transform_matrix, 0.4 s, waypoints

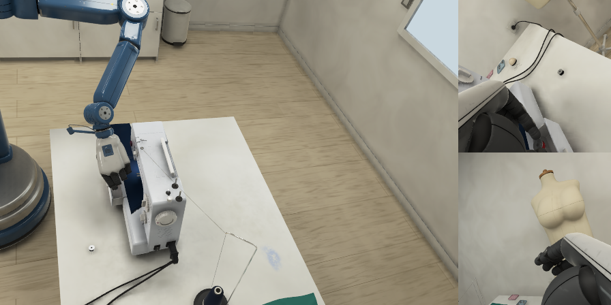R 777 48 570, 13 89 -43, 93 5 37, 136, tips 21 -16 175, 30 148 177, 6 149 178, -18 150 173, -40 147 146. L 592 587 111, 1 23 -97, -100 -1 -1, 5, tips 20 -49 176, 22 -87 177, 10 -63 94, -14 -59 85, -31 -57 76. Camera 1547 444 1340, -60 38 -71, 32 92 22
right matrix: -0.348 0.929 0.126 0.777 0.446 0.046 0.894 0.048 0.825 0.367 -0.431 0.570; gripper: 0.136; thumb: 0.021 -0.016 0.175; index: 0.030 0.148 0.177; middle: 0.006 0.149 0.178; ring: -0.018 0.150 0.173; little: -0.040 0.147 0.146
left matrix: 0.010 -1.000 0.012 0.592 -0.972 -0.007 0.233 0.587 -0.233 -0.013 -0.972 0.111; gripper: 0.005; thumb: 0.020 -0.049 0.176; index: 0.022 -0.087 0.177; middle: 0.010 -0.063 0.094; ring: -0.014 -0.059 0.085; little: -0.031 -0.057 0.076

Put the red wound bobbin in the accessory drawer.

right matrix: -0.347 0.929 0.126 0.778 0.446 0.046 0.894 0.048 0.825 0.367 -0.430 0.569; thumb: 0.021 -0.015 0.175
left matrix: 0.009 -1.000 0.014 0.593 -0.980 -0.006 0.199 0.593 -0.199 -0.016 -0.980 0.082; gripper: 0.001; thumb: 0.021 -0.051 0.175; index: 0.022 -0.084 0.176; middle: 0.009 -0.063 0.094; ring: -0.014 -0.060 0.084; little: -0.030 -0.058 0.076
